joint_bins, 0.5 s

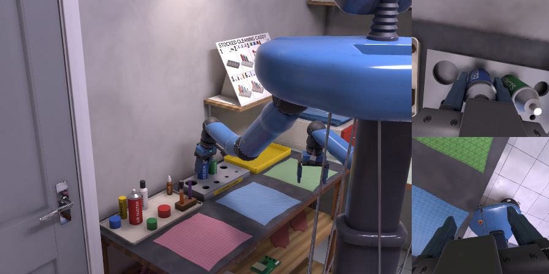R joints -32 30 73 0 -102 32, 527 69 92, 0 0 -100, 0 -100 0, 94. L joints 29 38 55 -6 -79 25, 613 542 82, 15 21 -97, 81 -59 0, 47. Torso joints 717. Base. Camera -1204 334 938, 93 10 -36, 11 -99 0

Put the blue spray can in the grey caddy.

128 128 129 128 128 128 255 128 128 128 128 129 128 159 128 128 128 128
